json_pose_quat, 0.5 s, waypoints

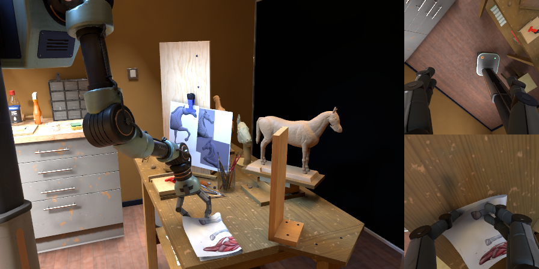R 319 -405 806, 12 -26 -96, 41 -87 29, 46, tips 0 -32 145, 12 31 147, -12 31 147. L 313 327 1377, 0 0 -100, 0 -100 0, 126, tips 0 75 145, 12 -74 147, -12 -74 147. Camera -561 -846 1353, 87 42 -25, 43 -90 -1
{"right": {"position": [0.319, -0.405, 0.806], "rotation": [0.144, 0.965, 0.215, 0.031], "gripper": 0.046, "thumb": [0.000, -0.032, 0.145], "index": [0.012, 0.031, 0.147], "middle": [-0.012, 0.031, 0.147]}, "left": {"position": [0.313, 0.327, 1.377], "rotation": [0.000, 1.000, 0.000, -0.001], "gripper": 0.126, "thumb": [0.000, 0.075, 0.145], "index": [0.012, -0.074, 0.147], "middle": [-0.012, -0.074, 0.147]}}

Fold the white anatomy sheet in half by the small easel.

{"right": {"position": [0.317, -0.407, 0.796], "rotation": [0.062, 0.975, 0.213, 0.019], "gripper": 0.055, "thumb": [0.000, -0.040, 0.147]}}
